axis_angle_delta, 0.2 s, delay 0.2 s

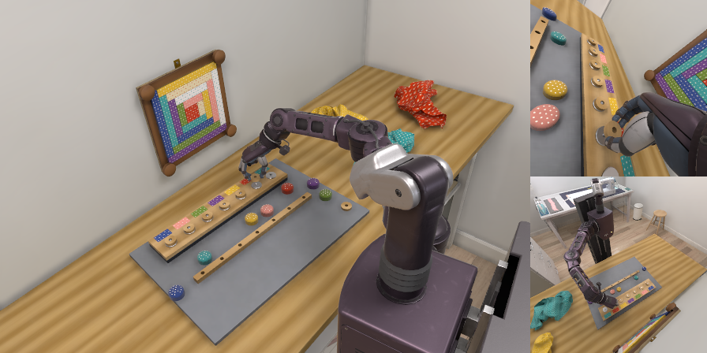R 598 -379 76, 1 -1 -100, 81 58 1, 23, tips 13 22 104, 19 58 105, 5 58 105, -9 35 47, -18 35 43. Base. Camera -37 399 881, 47 -62 -63, -83 -55 -9

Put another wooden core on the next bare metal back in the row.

position: 0.1 -0.1 -2.2; gripper: 0.8; thumb: 0.1 0.8 -0.2; index: 0.0 -0.5 -0.2; middle: 0.0 -0.4 -0.1; ring: 0.0 0.0 0.0; little: 0.0 0.0 0.0
base: 0.0 0.0 0.0
